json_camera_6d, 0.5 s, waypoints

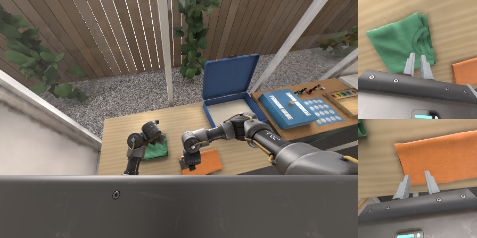R 60 285 728, 0 53 85, 95 -27 16, 36. L -136 141 763, -2 41 91, 94 31 -11, 14. Base. Head 0 58. Camera 839, 0 -53 -85
{"right": {"position": [0.060, 0.285, 0.728], "rotation": [-0.315, -0.803, 0.506, 0.949, -0.268, 0.164], "gripper": 0.036}, "left": {"position": [-0.136, 0.141, 0.763], "rotation": [0.329, -0.860, 0.390, 0.944, 0.309, -0.114], "gripper": 0.014}, "base": [0.000, 0.000, 0.000], "head": [-0.001, 1.013]}

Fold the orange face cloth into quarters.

{"right": {"position": [0.039, 0.312, 0.770], "rotation": [-0.242, -0.825, 0.511, 0.970, -0.205, 0.127], "gripper": 0.036}, "left": {"position": [-0.139, 0.138, 0.764], "rotation": [0.311, -0.866, 0.391, 0.950, 0.295, -0.102], "gripper": 0.014}, "base": [0.000, 0.000, 0.000], "head": [-0.002, 1.012]}
